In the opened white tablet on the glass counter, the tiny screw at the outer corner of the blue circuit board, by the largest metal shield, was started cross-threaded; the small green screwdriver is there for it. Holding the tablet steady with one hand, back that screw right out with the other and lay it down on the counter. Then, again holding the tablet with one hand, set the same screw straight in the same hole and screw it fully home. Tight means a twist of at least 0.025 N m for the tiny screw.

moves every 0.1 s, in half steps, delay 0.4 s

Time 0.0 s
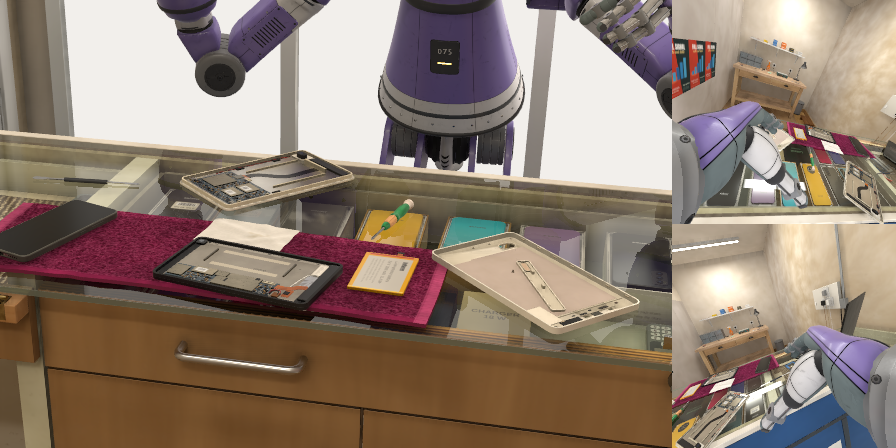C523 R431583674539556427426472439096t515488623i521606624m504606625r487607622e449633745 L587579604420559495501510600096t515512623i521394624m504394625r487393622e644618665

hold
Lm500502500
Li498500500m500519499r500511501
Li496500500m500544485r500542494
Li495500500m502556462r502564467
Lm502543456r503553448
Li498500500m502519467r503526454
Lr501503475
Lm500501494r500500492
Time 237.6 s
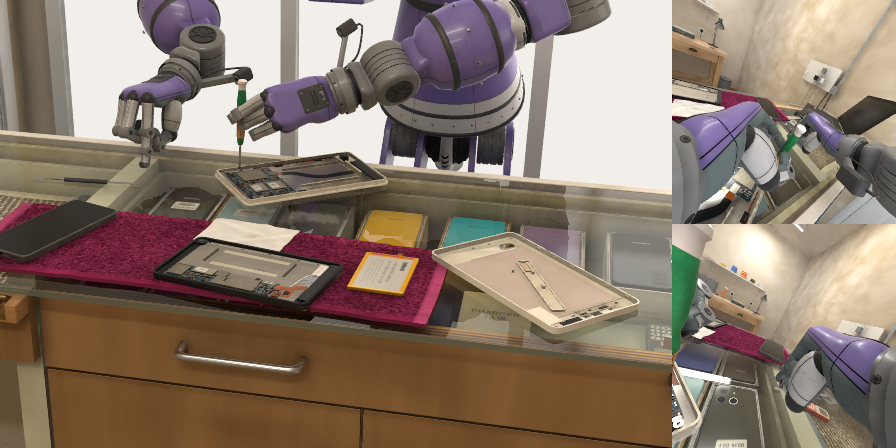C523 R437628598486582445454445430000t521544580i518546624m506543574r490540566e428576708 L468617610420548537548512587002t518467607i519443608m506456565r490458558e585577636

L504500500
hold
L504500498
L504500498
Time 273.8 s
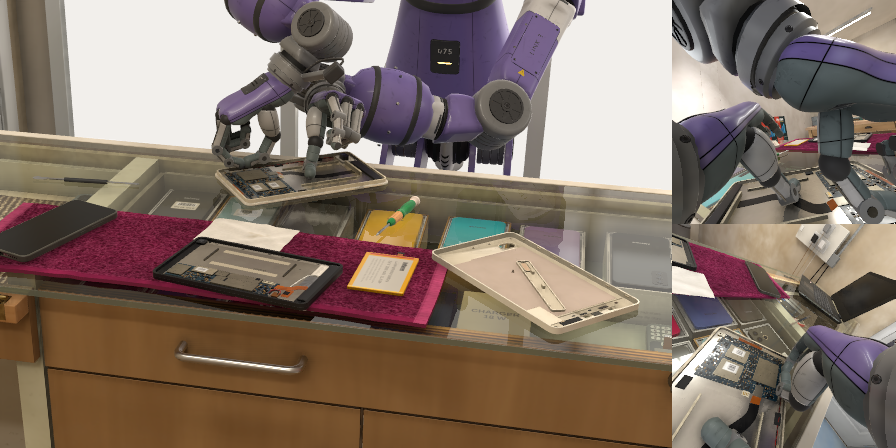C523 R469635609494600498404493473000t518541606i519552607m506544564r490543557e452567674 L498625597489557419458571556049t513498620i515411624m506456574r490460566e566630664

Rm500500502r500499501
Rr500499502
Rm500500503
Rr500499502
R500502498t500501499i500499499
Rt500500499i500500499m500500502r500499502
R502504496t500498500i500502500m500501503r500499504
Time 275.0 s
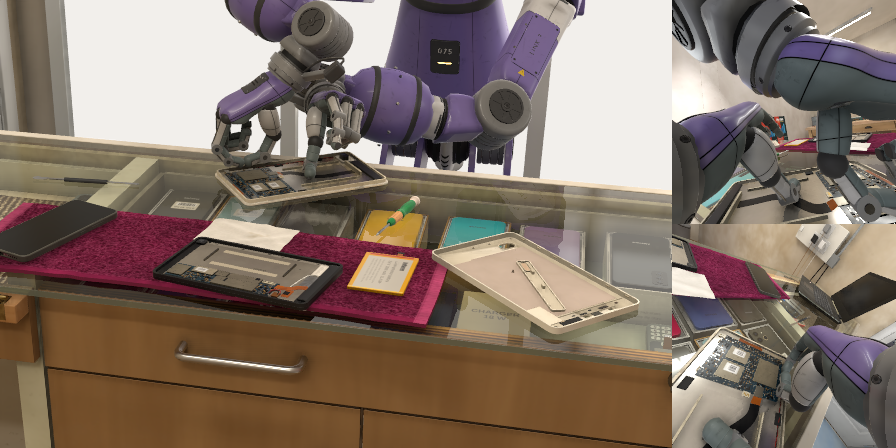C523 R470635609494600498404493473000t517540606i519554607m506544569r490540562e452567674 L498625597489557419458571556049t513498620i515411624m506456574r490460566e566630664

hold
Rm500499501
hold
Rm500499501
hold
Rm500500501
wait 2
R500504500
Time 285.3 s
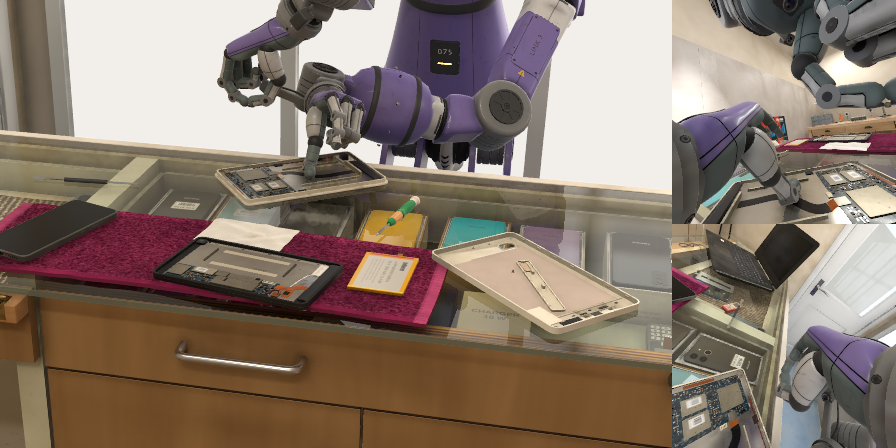C523 R471615618494600503409493541000t517540606i519553608m507544567r490542560e464552670 L498625597489557419458571556049t513498620i515411624m506456574r490460566e565630664

R490518494510490498500
R488520494510488498500
R486522494510486498500
R486524494512486498500
R486526492512486498500
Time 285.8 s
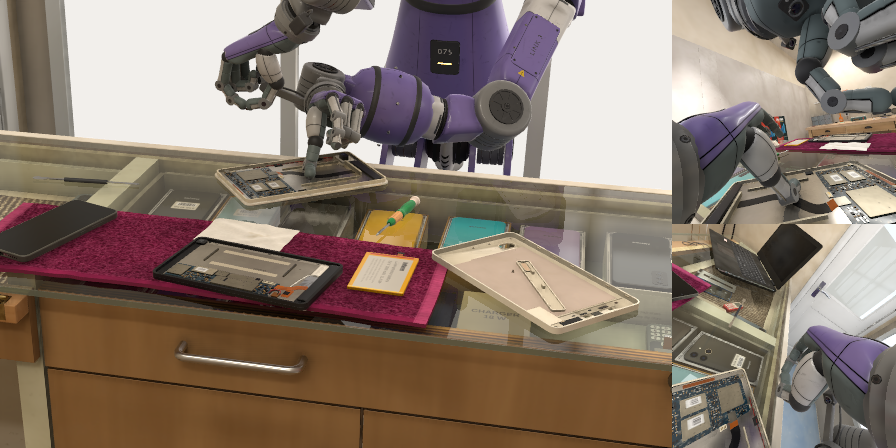C523 R470616617494600505408492538000t517540606i519553608m507544567r490542560e464552670 L498625597489557419458571556049t513498620i515411624m506456574r490460566e565630664

R488526492512486498500
R488528494512486498500
R488528494512486498500e508510492
R488530492510486498500
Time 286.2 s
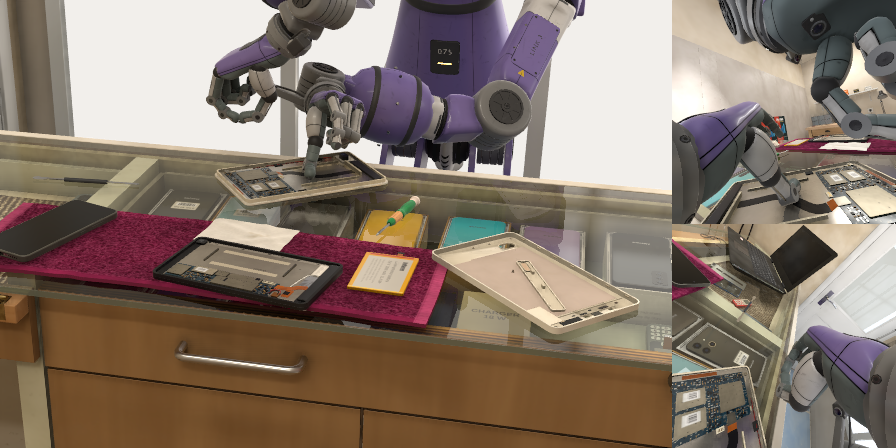C523 R468621616495599513404491528000t517540606i519553608m507544568r490542560e464555668 L498625597489557419458571556049t513498620i515411624m506456574r490460566e565630664

R490532492510488500500
R490536494512488500500
R492536494512488500500
R492532496510490500500
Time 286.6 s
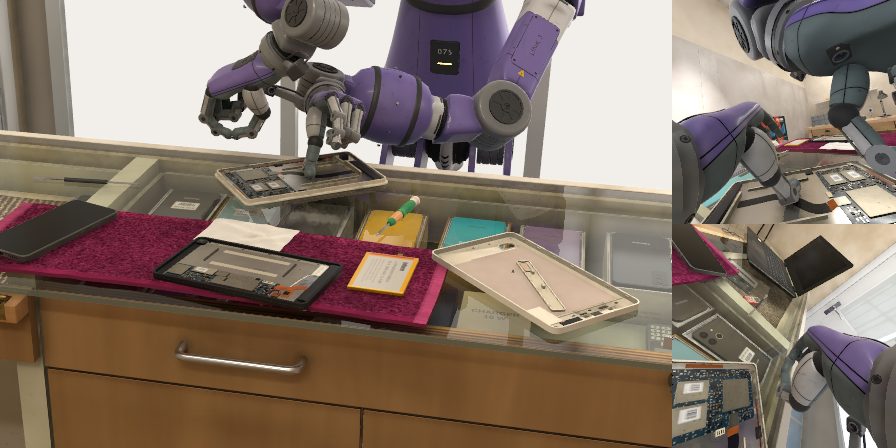C523 R465627615495598521402491518000t517540606i519553608m507544568r490542560e465558667 L498625597489557419458571556049t513498620i515411624m506456574r490460566e565630664

R494526496508492500500
R496514498
R498506498
R500504500
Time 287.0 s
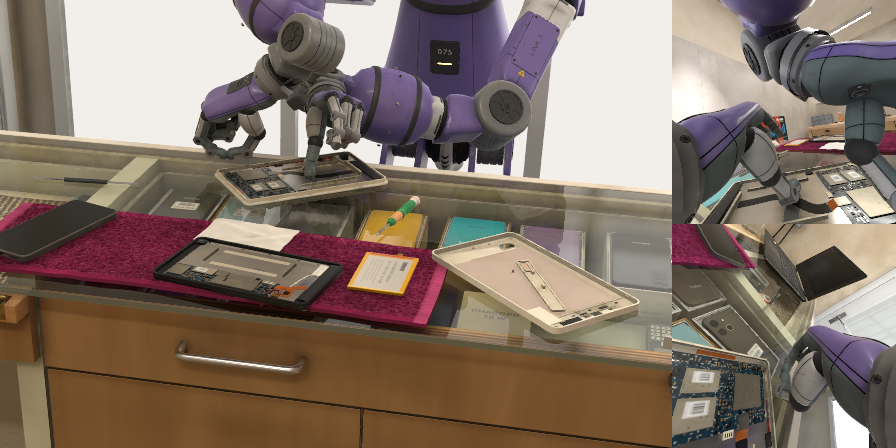C523 R463634614493595529401490508000t517540606i519553608m507544568r490542560e467563665 L498625597489557419458571556049t513498620i515411624m506456574r490460566e565630664

Ri500498499
hold
hold
Rt501502499m500500499
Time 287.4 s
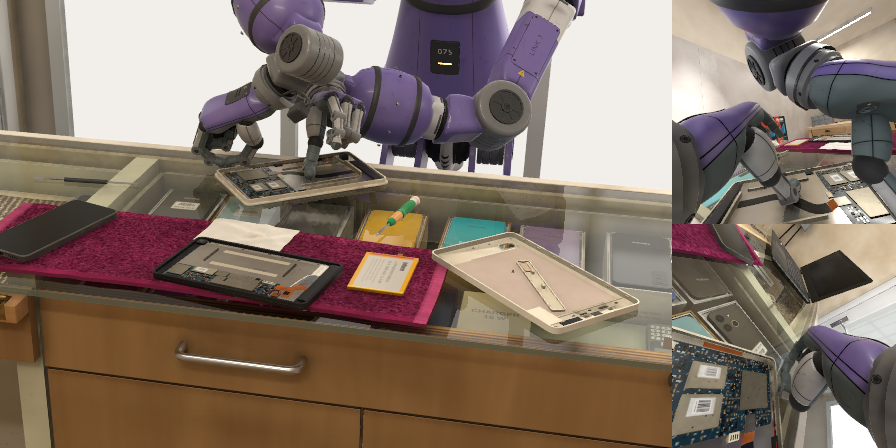C523 R463636614492595531401490505000t517540606i520552607m507544568r490542560e468565664 L498625597489557419458571556049t513498620i515411624m506456574r490460566e565630664

Ri500497499r500500499
Rt501503499m500500498
Rt501501500i500499500
Ri500498499m499500500
R500500498t501502499m500500501r500500501
R500498500m500500502
R500494500
R498490500
R498488502
R498490504
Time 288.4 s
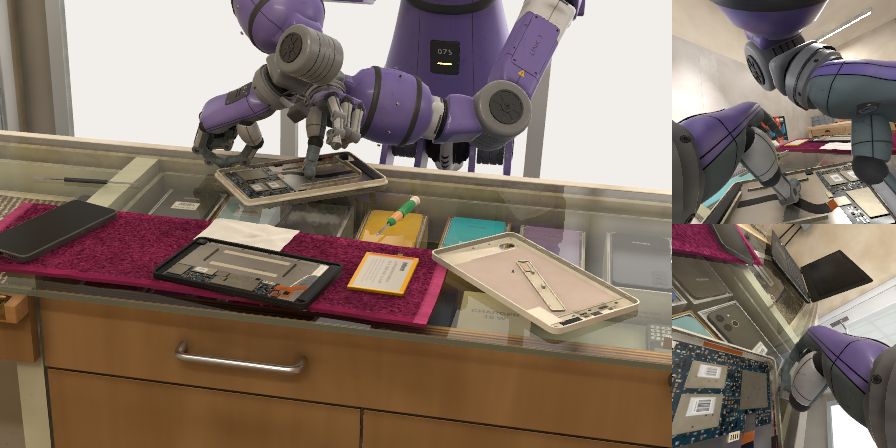C523 R463636614492595531401490505000t517541606i519552608m506544566r490542559e467565664 L498625597489557419458571556049t513498620i515411624m506456574r490460566e565630664

R498494502
hold
hold
hold
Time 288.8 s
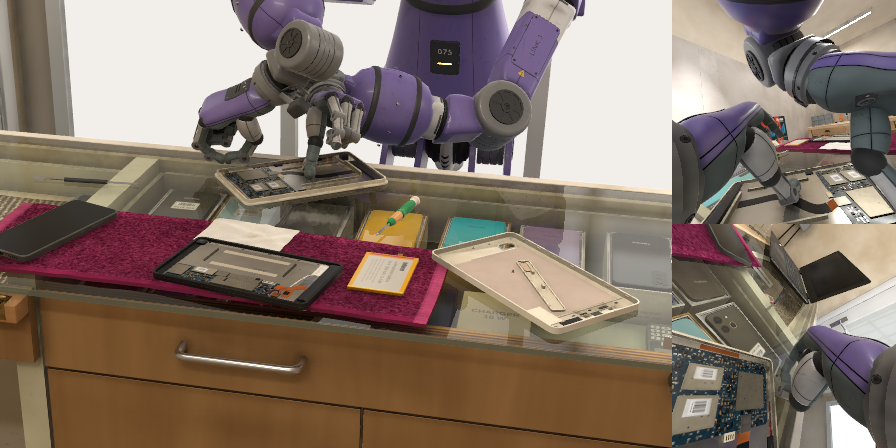C523 R463634615492595531401490505000t517541606i519552608m507544568r490542560e467564664 L498625597489557419458571556049t513498620i515411624m506456574r490460566e565630664

Rt500501499i500499499
hold
R500500500500498500500
hold
Rt501502499i501498499
Ri500498499
R498502500496496498500t500501500i500499500m500500502r500499502
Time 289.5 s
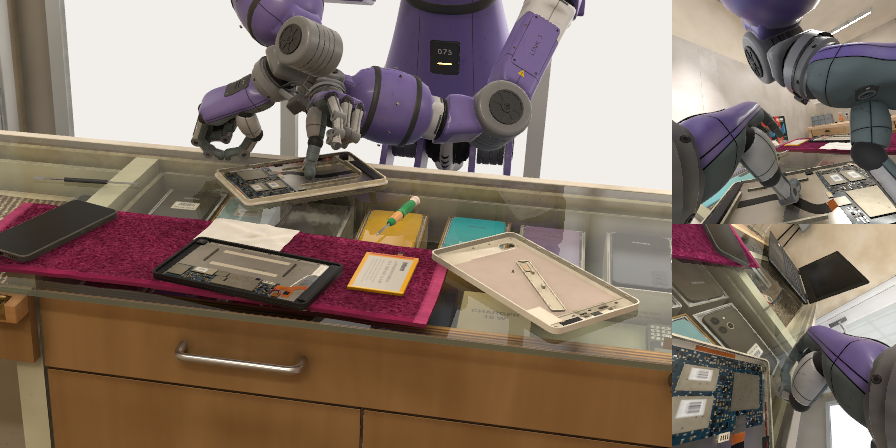C523 R463633615492595531401490505000t517540606i519552608m507544568r490542560e467564665 L498625597489557419458571556049t513498620i515411624m506456574r490460566e565630664

R496502500488490498500t500499500i499502500r500499504
R496500500480482496500t500498501i499504501r500499505
R496498500476478494500m500500502r500499504e460472533
R496500500476476494500t500498500i500502500m500500502
R496500500476476494500t500499500e455492537
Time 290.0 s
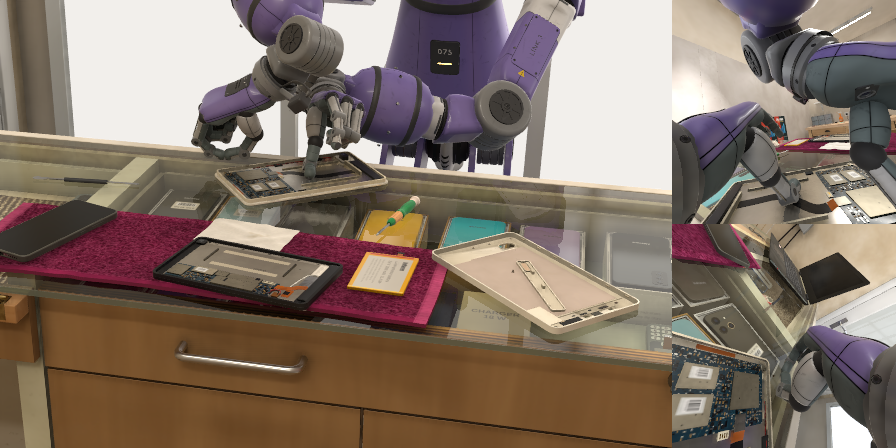C523 R463634615492595530401490504000t518540606i519552607m507544568r490542560e466563665 L498625597489557419458571556050t513498620i515411624m506456574r490460566e565630664

R498502500476476494500m499500502r500500501e445508545
R496500500476474494500m499500502
R496502500478472494500m500500502
R496502500482470492500m500500502
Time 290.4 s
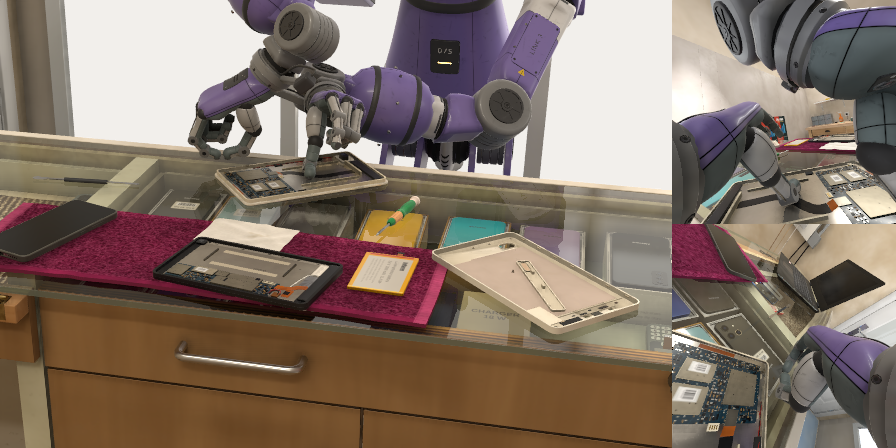C523 R462633614492599513401493491000t517539606i519556608m507544571r490540565e458558672 L498625597489557419458571556050t513498620i515411624m506456574r490460566e566630664

R498504500486468494500e459512545
R498504500488468494500e461522543
R498504498492466496500
R496504498496466496500
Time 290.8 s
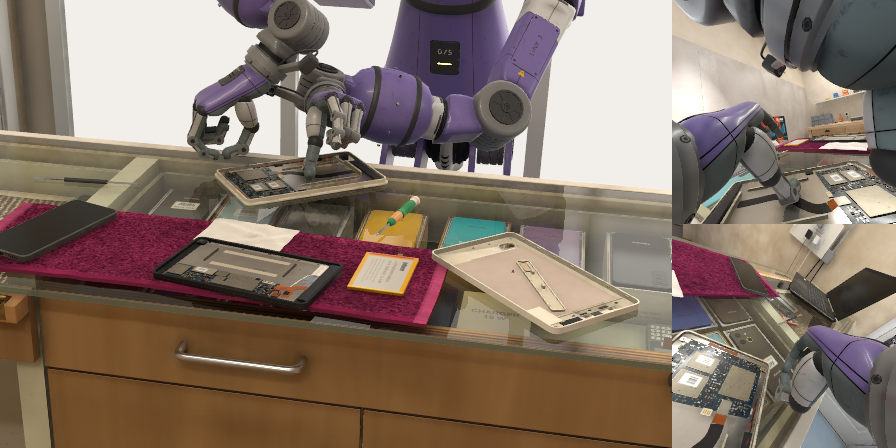C523 R461634614495600495404494473000t517538606i519556608m506543573r490540566e447559680 L498625597489557419458571556049t513498620i515411624m506456574r490460566e565630664

R498504500498464496500
R498504500498464496500
R498504498498466496500
R498506498498466496500
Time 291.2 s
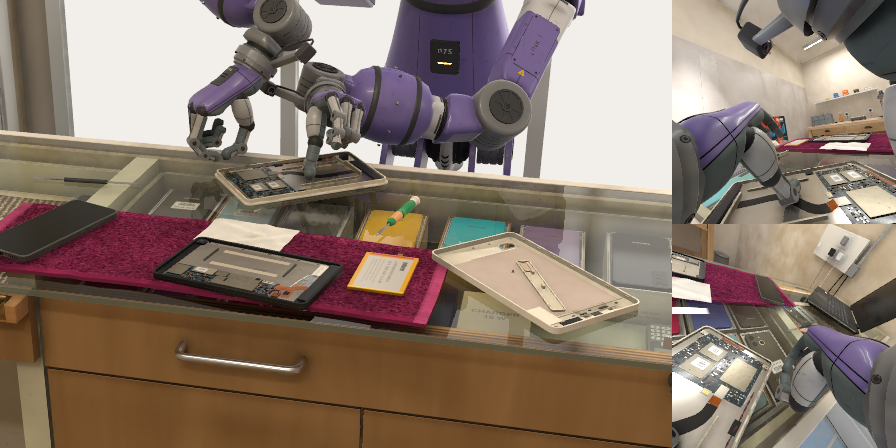C523 R461634613501599486413494452000t517538606i519556608m506543574r490540566e439562689 L497625597489557419458571556050t513498620i515411624m506456574r490460566e566630664

R498504498498472496500
R498504500498480498500
R500502498498488498500
hold
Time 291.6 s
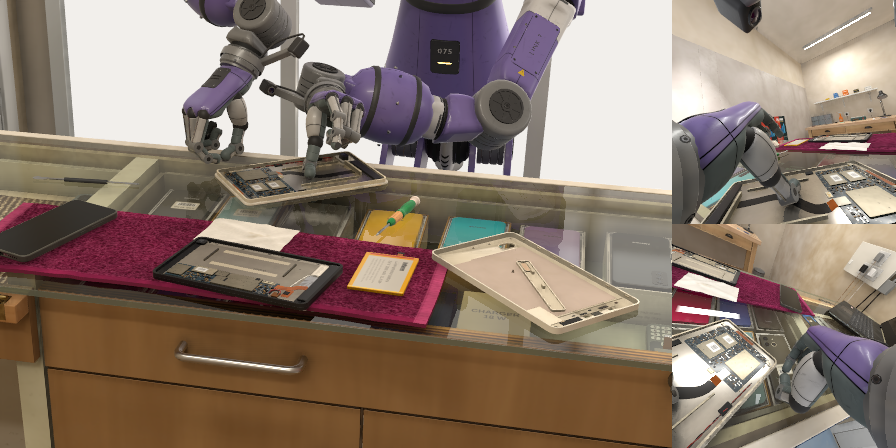C523 R461635613507599486428495431000t517538606i519556608m506543574r490540566e434564697 L497625597489557419458571556050t513498620i515411624m506456574r490460566e566630664

hold
hold
hold
R502502498
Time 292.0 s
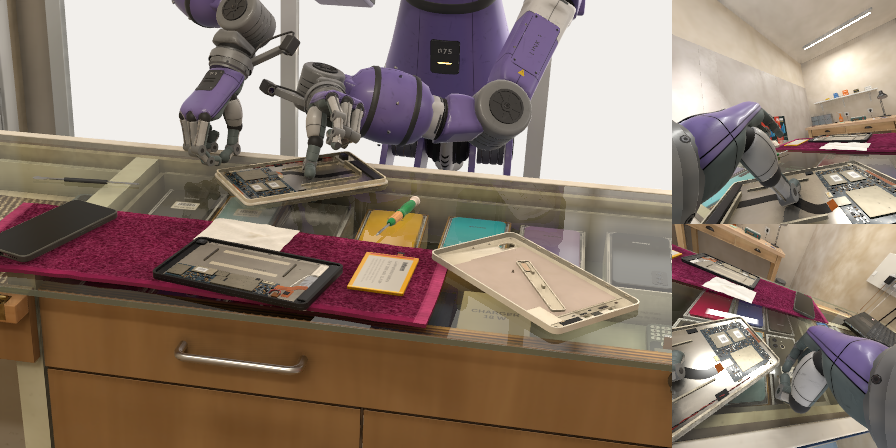C523 R461636613511598486440495420000t517538606i519556608m506543574r490540566e432566701 L498625597489557419458571556050t513498620i515411624m506456574r490460566e566630664

R506502498
R508504496
R508504496
R504506498
R500506500
R498508500
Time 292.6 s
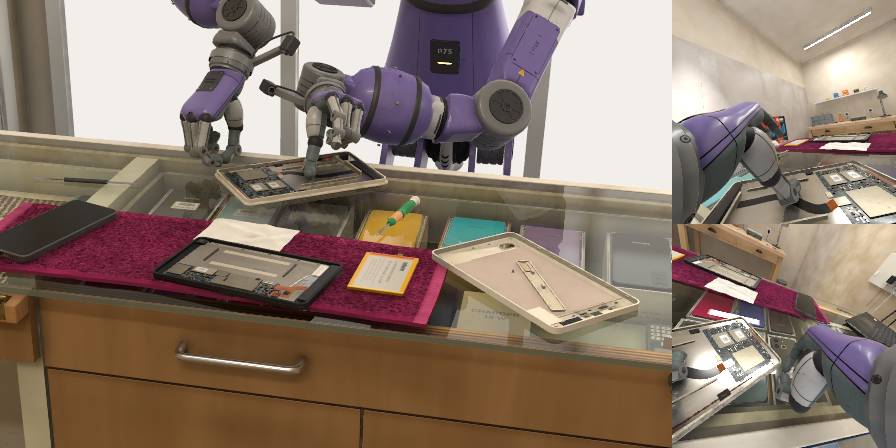C523 R462636613511598486440496420000t517538606i519556608m506543574r490540566e432566701 L498625597489557419458571556050t513498620i515411624m506456574r490460566e565630664

hold
R500504498
hold
hold
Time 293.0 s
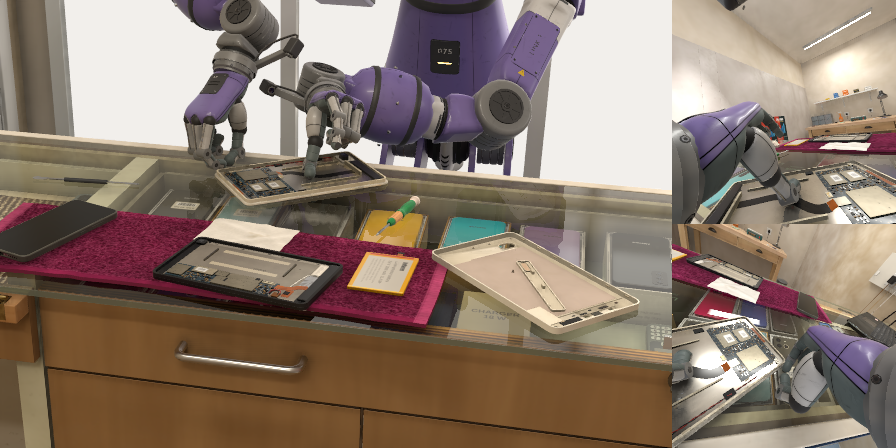C523 R463637613511598486440496420000t517538606i519556608m506543574r490540566e433567700 L498625597489557419458571556050t513498620i515411624m506456574r490460566e565630664

hold
hold
R500502500
hold
R500504500i499500500
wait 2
Rt500502500i500497500
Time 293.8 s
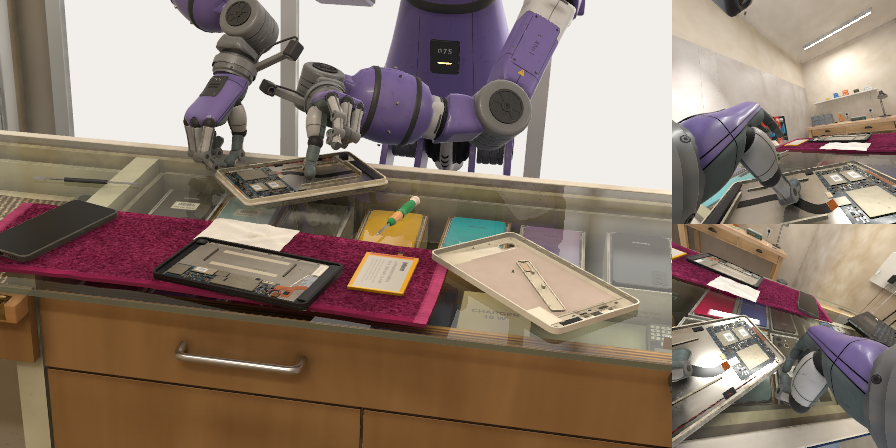C523 R463637613511598486440496420000t517538606i519556608m506543574r490540566e433567699 L498625597489557419458571556050t513498620i515411624m506456574r490460566e565630664

Rt500504501i501495500
hold
Rt500503501
Rt500501499i500498498m500500499r500500499
Rt500502497i500496497m500500497r500500497
hold
Rt501504498i501495498m500500497r500500497
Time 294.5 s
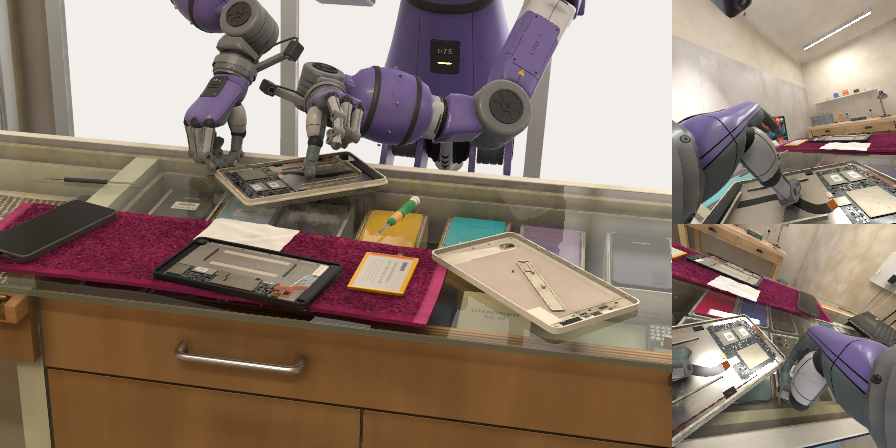C523 R463637613511598486440496420000t517541607i519554609m506543574r490540566e433567699 L498625597489557419458571556050t513498620i515411624m506456574r490460566e565630664

Rm500500497r500500497
hold
Rm500500497r500500497
hold
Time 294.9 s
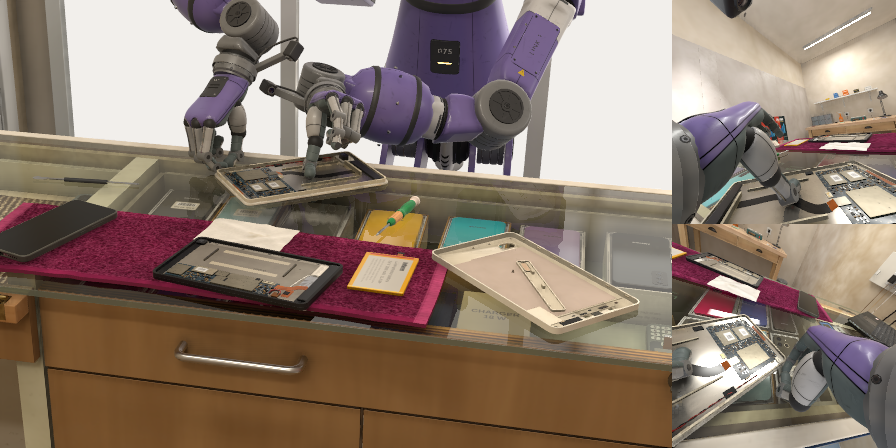C523 R463638613511598486440496420000t517540606i519553608m506544572r490540564e433567699 L498625597489557419458571556050t513498620i515411624m506456574r490460566e565630664

Rm500500497r500501497
hold
hold
R500500500m500501498r500501499
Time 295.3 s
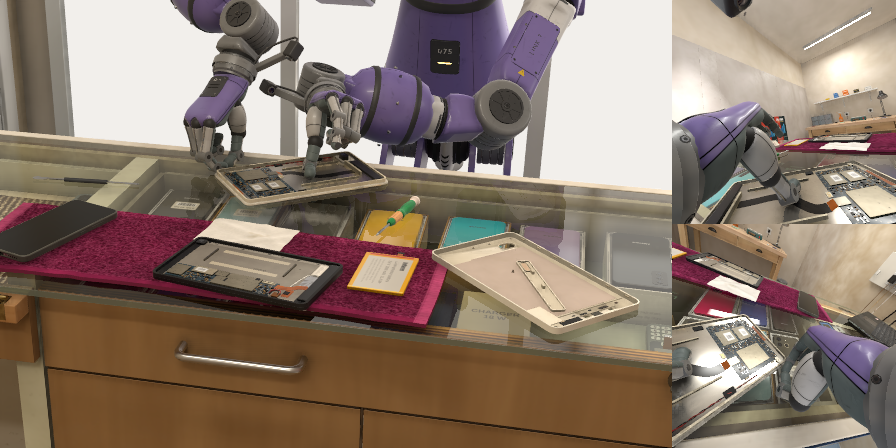C523 R463638613511598486440496420000t518540606i519553608m506544568r490540560e433567699 L498625597489557419458571556050t513498620i515411624m506456574r490460566e565630664

hold
R500498498
R500498498
R498496500
hold
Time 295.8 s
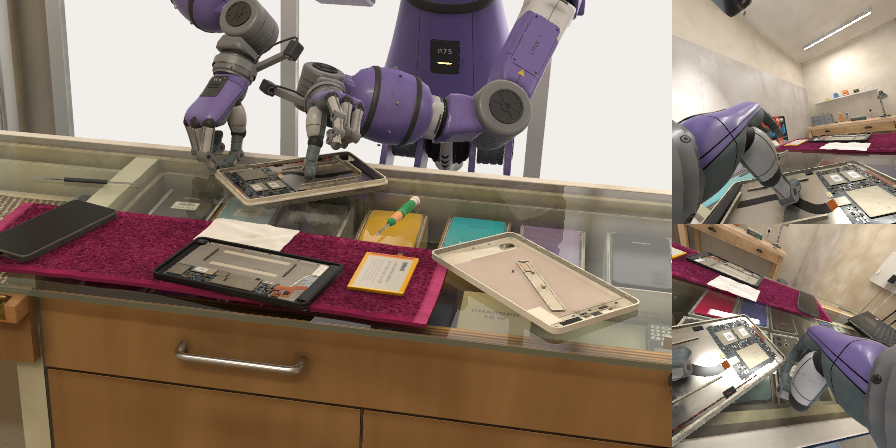C523 R463638613511598486440496420000t518540606i519553608m506544565r490542558e433567700 L498625597489557419458571556050t513498620i515411624m506456574r490460566e565630664

R496496502
R496496502
R494496504
R494498504
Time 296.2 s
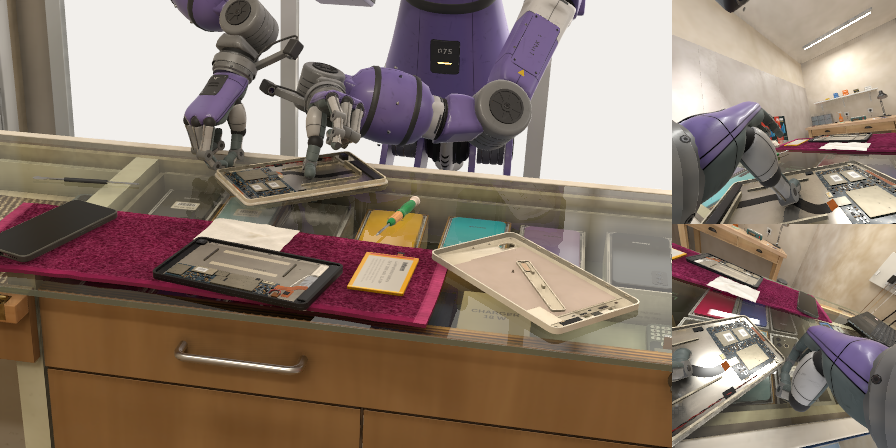C523 R463637613511598486440496420000t518540607i519553609m506545564r490542557e432567700 L498625597489557419458571556050t513498620i515411624m506456574r490460566e565630664

hold
hold
hold
hold
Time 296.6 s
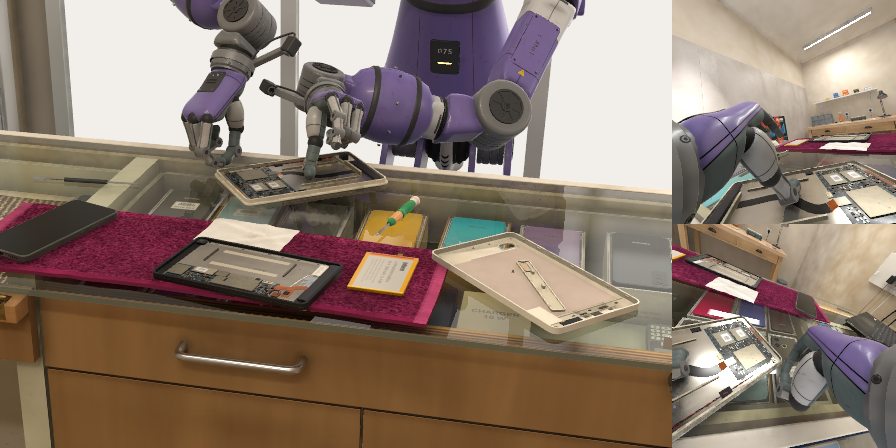C523 R462636614511598486440496420000t518540607i519553609m506545564r490542557e432567701 L498625597489557419458571556050t513498620i515411624m506456574r490460566e565630664

hold
R500500500502508502500
R500498500502518504500
R500498500504528504500
R500500502504536506500
R500500502504538506500
R500498502504538506500
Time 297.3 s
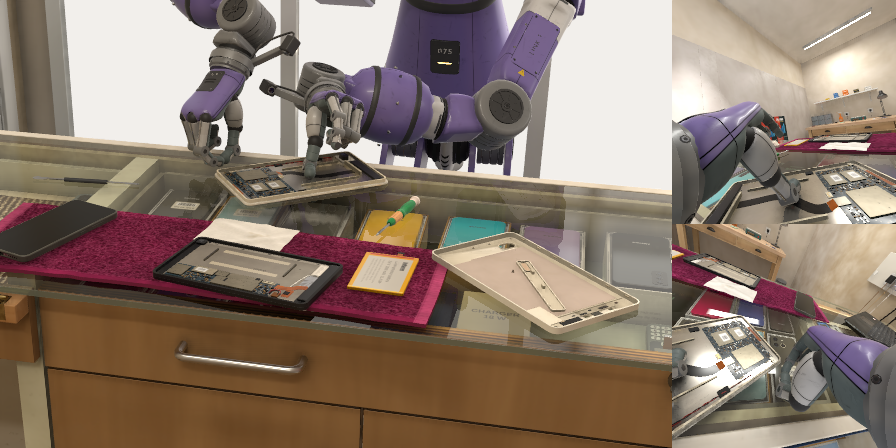C523 R461636614511598486439496421000t518540607i519553609m506545564r490542557e432567701 L497625597489557419458571556050t513498620i515411624m506456574r490460566e566630664

R500498502506538506500e531486456
R500500502510538506500
R500500500512538508500
R502500500514536508500
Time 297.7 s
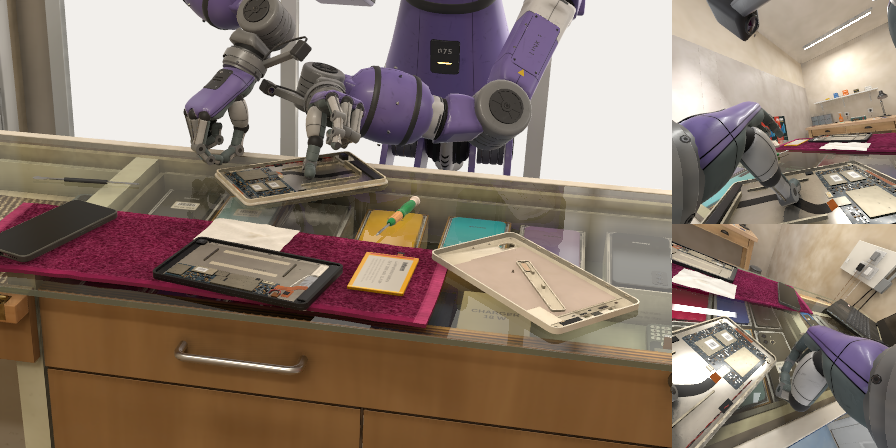C523 R461636614504599487422495437000t518540607i519553609m506545564r490542557e435566694 L498625597489557419458571556050t513498620i515411624m506456574r490460566e565630664

R504502500518534508500
R504502498522532506500
R504504498524530506500
R504504498526530506500
